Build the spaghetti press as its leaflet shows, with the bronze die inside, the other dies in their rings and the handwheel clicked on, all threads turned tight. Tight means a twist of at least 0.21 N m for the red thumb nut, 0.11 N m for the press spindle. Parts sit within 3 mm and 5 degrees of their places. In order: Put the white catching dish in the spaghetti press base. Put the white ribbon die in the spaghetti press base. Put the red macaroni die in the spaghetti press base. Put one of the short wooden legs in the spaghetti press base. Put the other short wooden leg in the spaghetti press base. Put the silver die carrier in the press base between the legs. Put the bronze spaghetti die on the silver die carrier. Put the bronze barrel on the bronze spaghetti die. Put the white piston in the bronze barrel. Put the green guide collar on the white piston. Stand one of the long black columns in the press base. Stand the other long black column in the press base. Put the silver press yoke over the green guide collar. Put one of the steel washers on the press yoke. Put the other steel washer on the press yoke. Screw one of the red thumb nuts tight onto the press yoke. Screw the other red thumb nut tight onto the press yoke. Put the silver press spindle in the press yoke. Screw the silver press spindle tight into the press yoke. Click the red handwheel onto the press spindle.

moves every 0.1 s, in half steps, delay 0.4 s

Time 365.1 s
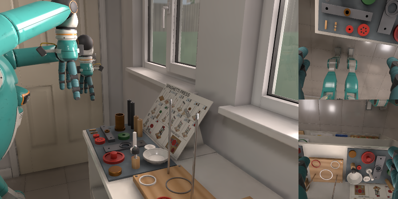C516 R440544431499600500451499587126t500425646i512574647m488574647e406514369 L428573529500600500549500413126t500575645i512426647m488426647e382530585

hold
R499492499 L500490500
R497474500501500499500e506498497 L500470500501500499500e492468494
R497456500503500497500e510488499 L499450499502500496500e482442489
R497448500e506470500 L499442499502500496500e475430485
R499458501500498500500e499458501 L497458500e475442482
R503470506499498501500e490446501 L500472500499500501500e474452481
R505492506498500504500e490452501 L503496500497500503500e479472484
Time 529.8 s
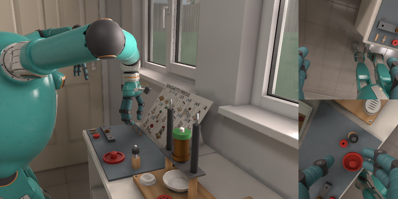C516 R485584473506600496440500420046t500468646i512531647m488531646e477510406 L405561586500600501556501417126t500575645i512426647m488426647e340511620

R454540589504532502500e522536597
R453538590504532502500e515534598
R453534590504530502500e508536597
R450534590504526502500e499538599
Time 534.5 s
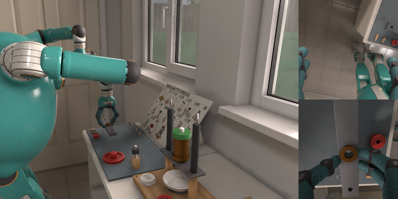C516 R452612536500600501407500464026t500480645i512522646m488522646e482536471 L405561586500600501556500417126t500575645i512426647m488426647e340511620

R546452414
R546452414
R547452413
R549452414497500500500
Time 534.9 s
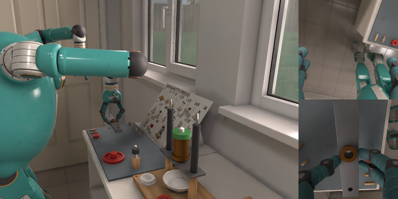C516 R461601518500600501407500464026t500480645i512522646m488522646e488527450 L405561586500600501556500417126t500575645i512426647m488426647e340511620

R547452415
R547452415e470454405
R549452414e461452405
R547452415
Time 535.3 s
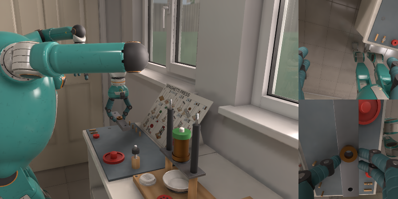C516 R471590499500600501407500464026t500480645i512522646m488522646e486518428 L405561586500600501556500417126t500575645i512426647m488426647e340511620

R546452417
R547450415
R548450417
R547450418
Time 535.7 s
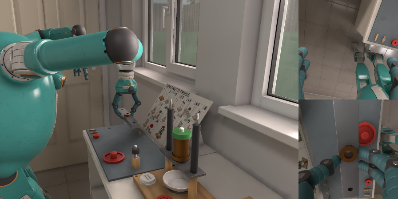C516 R481580480500600501407500464026t500480645i512522646m488522646e478509407 L405561586500600501556500417126t500575645i512426647m488426647e340511620

R547450415497500500500
R547448415
R547448418
R551450417499500499500
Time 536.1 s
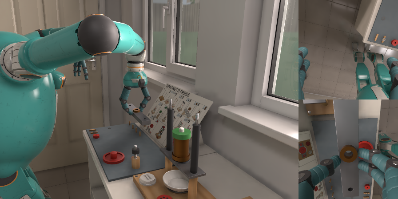C516 R492568460500600501407500464026t500480645i512522646m488522646e467503392 L405561586500600501556500417126t500575645i512426647m488426647e340511620

R555452419
R560456420
R561460422
R558464427
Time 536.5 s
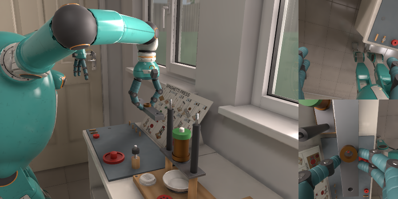C516 R502557441500600500407500464026t500480645i512522646m488522646e457500384 L405561586500600501556500417126t500575645i512426647m488426647e340511620

R551468437
R539476453
R527484470
R518490481
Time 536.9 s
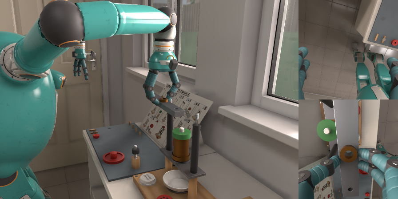C516 R513550426500600501407500464026t500480645i512522646m488522646e454499382 L405561586500600501556501417126t500575645i512426647m488426647e340511620

R513492485
R509494492
hold
R499498501
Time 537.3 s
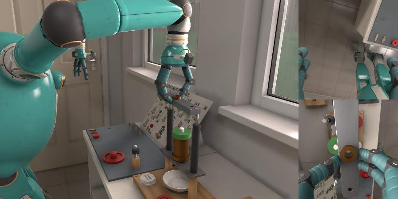C516 R520546418500600500407500464026t500480645i512522646m488522646e455499383 L405561586500600501556501417126t500575645i512426647m488426647e340511620

hold
R500498503
R506498519497500500500
R511498539t500527487m500477491
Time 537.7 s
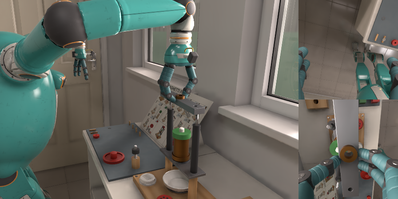C516 R520546417500600500407500464026t500480645i512522646m488522646e456499383 L405561586500600501556501417126t500575645i512426647m488426647e340511620

R516502553497498503500
R519504556497498503500
R513510540
R506512521
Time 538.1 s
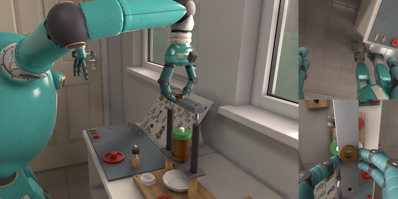C516 R522546421500600499407500464026t500480645i512522646m488522646e459500385 L405561586500600501556501417126t500575645i512426647m488426647e340511620

R501514507e501496504
R500514503
R500512500
R499512499
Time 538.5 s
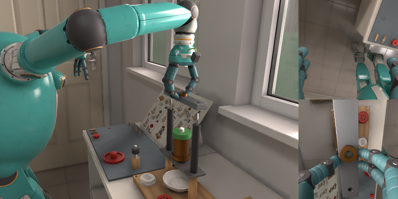C516 R525548430499600498407498463026t500480645i512522646m488522646e465502391 L406561586500600501556501417126t500575645i512426647m488426647e340511620

R499512499
R500510500
R500506500
hold
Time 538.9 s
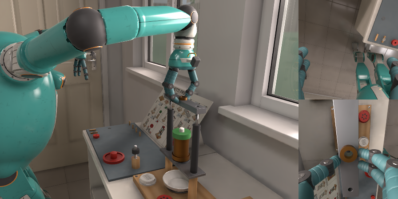C516 R525551430499600498407498463026t500480645i512522646m488522646e464502390 L405561586500600501556501417126t500575645i512426647m488426647e340511620

hold
hold
R503504500497500506500
R506510500494500511500
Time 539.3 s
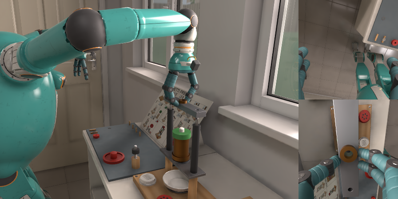C516 R525553430499600498407498463026t500480645i512522646m488522646e464502390 L405561586500600501556501417126t500575645i512426647m488426647e340511620

R507514502495500510500
R504510499497500506500
R501508501
R500508503500500500500
R500506506
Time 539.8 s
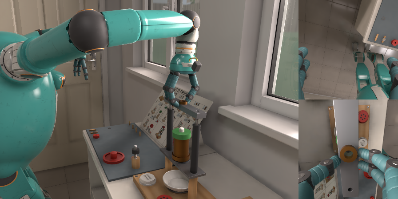C516 R525554430494600496407492463026t500480645i512522646m488522646e467503393 L405561586500600501556501417126t500575645i512426647m488426647e340511620

R500504506
R499506501503500494500
R497510500505500490500
R496512498503500492500
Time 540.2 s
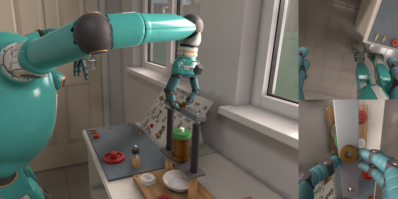C516 R525556430492600495407491463026t500480645i512522647m488522646e468504393 L405561586500600501556501417126t500575645i512426647m488426647e340511620

R496514498503500494500
R497510500
hold
hold
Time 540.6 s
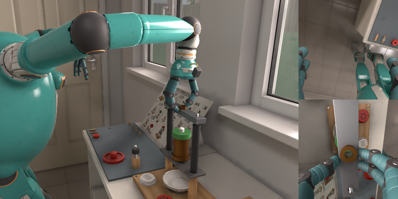C516 R525559430497600497407496463026t500480645i512522647m488522646e465503391 L405561586500600501556501417126t500575645i512426647m488426647e340511620

Rt500521492i500481494m500482494
Rt500507498i500493499m500494499
R500500500t500499500i500501500m500501500
R500494500t500498500i500502500m500502500
R500476500t500497500i500503500m500503500
R500456500t500497500i500504500m500504500
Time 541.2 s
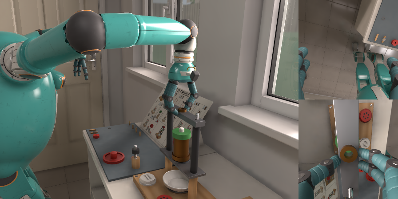C516 R525560430498600498407498463028t500478645i512523647m488523647e465503390 L405561586500600501556501417126t500575645i512426647m488426647e340511620

R500440500t500495500m500504500
R500440500499500499500t500495500m500502500
R501460501m500501500
R500486500
hold
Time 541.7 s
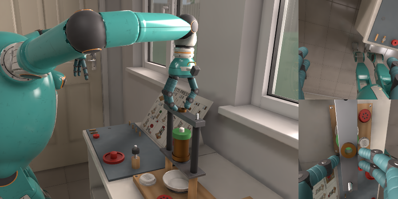C516 R525553430498600498407498463035t500475645i512527647m488527647e465502391 L405561586500600501556501417126t500575645i512426647m488426647e340511620

hold
hold
Rt500493502i500507501m500507502
Rt500481504i500521503m500521503
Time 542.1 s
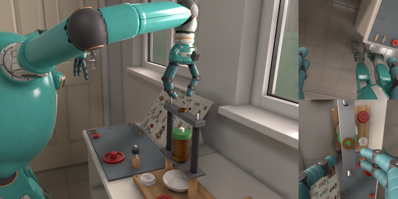C516 R525546430499600498407498463041t500471645i512528647m488528647e465501391 L405561586500600501556501417126t500575645i512426647m488426647e340511620

Rt500464502i500531502m500531502
Rt500465499i500537498m500537498
Rt500473496i500527496m500527497
hold
hold
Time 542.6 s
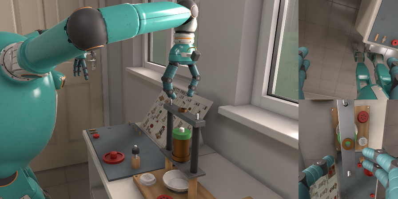C516 R524547430499600498407498463066t500458649i512541650m488541649e465501391 L405561586500600501556501417126t500575645i512426647m488426647e340511620

hold
R489510521t500504500i500496500m500497499
R476522542t500513500i500488500m500489500
R462534562i500488500m500489500
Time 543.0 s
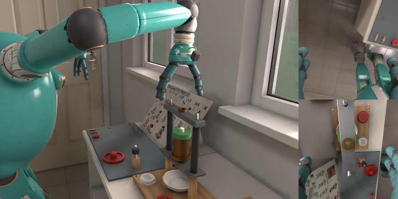C516 R524547430499600498407498463126t500426646i512573647m488573647e465501391 L405561586500600501556501417126t500575645i512426647m488426647e340511620

R453540576t500510500i500489500m500489500
R449546586501498501500t500507500i500489500m500490500
R449548586501494501500t500505500i500489500m500490500
R449548586501492499500t500505500i500489500m500490500e523506525
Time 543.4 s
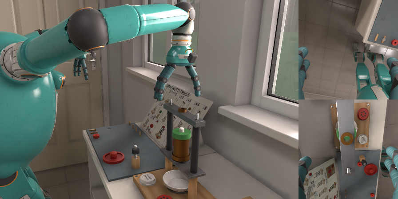C516 R520551438499600497407498463110t500436646i512563647m488564647e466502392 L405561586500600501556501417126t500575645i512426647m488426647e340511620

R447546587501490499500t500506500i500489497m500490500
R447546587503488500500t500507500i500488493m500489496
R447548584503486500500t500508499i500487487m500489491
R449546586503486500500t500509498i500488487m500487485
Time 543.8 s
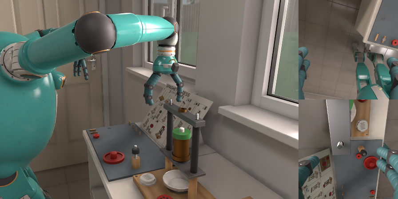C516 R510561457499600497408498460090t500443646i512550647m488552647e470504396 L405561586500600501556501417126t500575645i512426647m488426647e340511620

R447546587501488499500t500509495i500490491m500489488
R447546587501488499500t500509491i500490496m500490492e534522569
R449546586501486499500t500510488i500491499m500490497
R449544586503486500500t500511488i500494499m500494499
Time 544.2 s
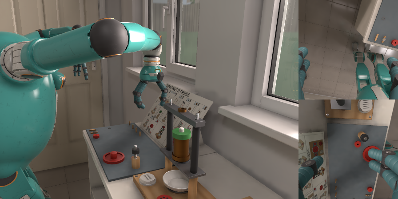C516 R500570473500600498412499452068t500451646i512535637m488538641e477508406 L405561586500600501556501417126t500575645i512426647m488426647e340511620

R447548584503488500500t500509493m500495500
R449546586501488499500t500507497i500499500
R447546587501486499500t500505499
R447546587503486500500t500505500e508530594
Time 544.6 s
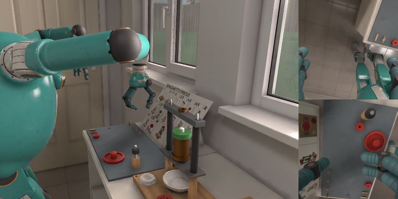C516 R488581495501600499418500443040t500467633i512523631m488524631e485514422 L405561586500600501556501417126t500575645i512426647m488426647e340511620

R447546587503486500500t500505500
R450546587503488497500t500506499i500498499m500497499
R447546587503488497500t500500499i500499500m500499500
R447548584503488500500t500500501i500501500
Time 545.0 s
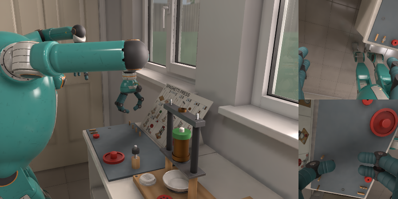C516 R478590511501600499423501436031t500474629i512522631m488522631e488522442 L405561586500600501556501417126t500575645i512426647m488426647e340511620

R447548584503486500500t500499501i500501500m500501500
R447546587503488500500
R447546587501490499500
R449546583501492499500
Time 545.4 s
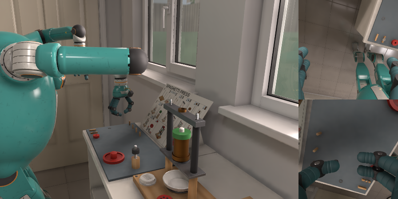C516 R467601530502600501429502429026t500478629i512521630m488521630e485530463 L405561586500600501556501417126t500575645i512426647m488426647e340511620

R452542577501494499500
R461534564
R473524544
R486512524503500500500
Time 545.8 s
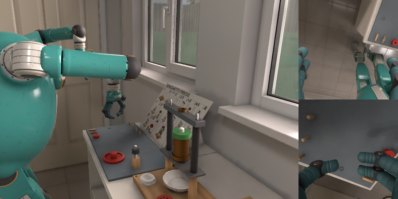C516 R455612551502600501436502423027t500477630i512522630m488521630e476537482 L405561586500600501556501417126t500575645i512426647m488426647e340511620

R495504507
hold
hold
R500518500
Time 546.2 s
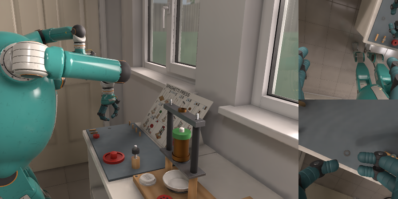C516 R449618561502600501437503422027t500477630i512522630m488521630e469542492 L405561586500600501556501417126t500575645i512426647m488426647e340511620

R500536503
R498546504
R500548503503500500500
R500542500
